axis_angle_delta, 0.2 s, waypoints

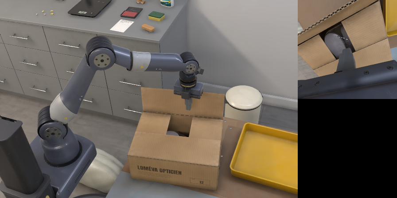R 376 -457 280, 0 0 -100, 0 -100 0, 0. Camera -689 -805 1298, 68 34 -65, 38 -92 -8

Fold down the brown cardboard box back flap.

position: 3.9 0.7 3.3; rotation: 0.82 -0.52 0.23 0.2; gripper: 0.0
